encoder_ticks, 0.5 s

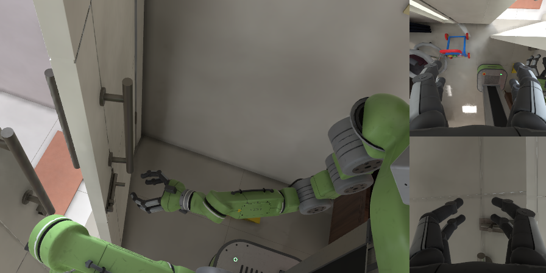R joints -28 -20 21 100 124 56 120, 563 -83 799, 90 -8 -43, 8 100 0, 51, tips 18 -34 147, 18 34 147, -18 34 147, -18 -34 147. L joints 4 28 83 7 108 161 -166, 592 232 1012, 0 0 -100, 0 -100 0, 126, tips 18 74 147, 18 -74 147, -18 -74 147, -18 74 147. Torso joints 626. Camera 409 356 1939, 2 -52 -85, -95 -29 15
1733,1823,2283,3184,3459,2683,3418,51,18,-34,147,18,34,147,-18,34,147,-18,-34,147,2091,2367,2988,2125,3279,3883,164,126,18,74,147,18,-74,147,-18,-74,147,-18,74,147,626

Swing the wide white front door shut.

1721,1962,2218,3040,3358,2593,3578,52,18,-34,147,18,34,147,-18,34,147,-18,-34,147,2091,2366,2990,2124,3279,3884,163,126,18,74,147,18,-74,147,-18,-74,147,-18,74,147,626
